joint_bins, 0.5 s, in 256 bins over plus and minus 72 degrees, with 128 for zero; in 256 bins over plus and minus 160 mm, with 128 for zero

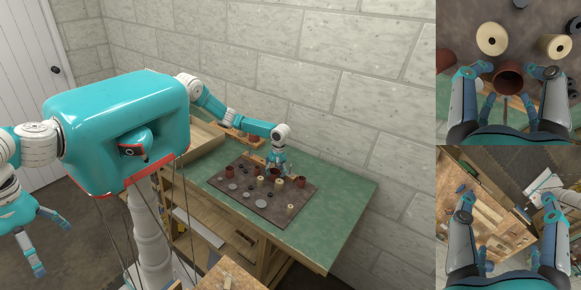R joints 85 105 -59 127 115 -101 -43, 298 -379 454, 1 -9 -100, 2 100 -9, 126, tips 0 -73 123, 72 0 123, 0 72 123, -72 0 123. L joints -2 44 7 97 44 -98 77, 326 545 62, 0 0 -100, -22 -98 0, 69, tips 0 41 123, 41 0 123, 0 -41 123, -41 0 123. Torso joints 625. Base. Camera 775 -360 901, -55 61 -58, 75 66 -1

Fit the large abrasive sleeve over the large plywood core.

128 128 128 128 128 128 128 255 128 128 128 128 128 128 128 128 128 128 128 128 128 127 127 126 127 130 127 140 128 128 128 128 128 128 128 128 128 128 128 128 128 128 128 128
